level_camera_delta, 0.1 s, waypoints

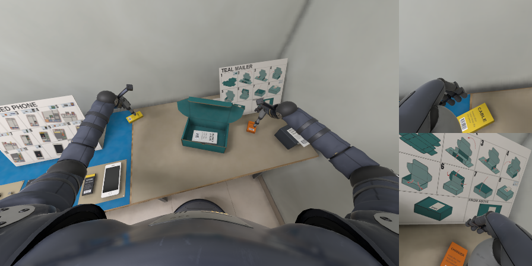R 318 585 479, -23 97 7, 31 0 95, 96, tips 15 -10 124, 21 104 125, 4 104 125, -12 105 122, -28 103 102. L -401 584 543, 19 97 15, 61 0 -79, 76, tips 15 -1 124, 21 -92 126, 4 -92 125, -13 -92 122, -27 -94 108. Base. Head 1 57. Camera 1508, 0 84 54, 100 0 0

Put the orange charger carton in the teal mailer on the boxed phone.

R500520500501500499499t500500501i500499500m500500500r500500500l500500500 L500520510500500500498t500497500i500500500m500501500r500501500l500501501 B500500500 E499500
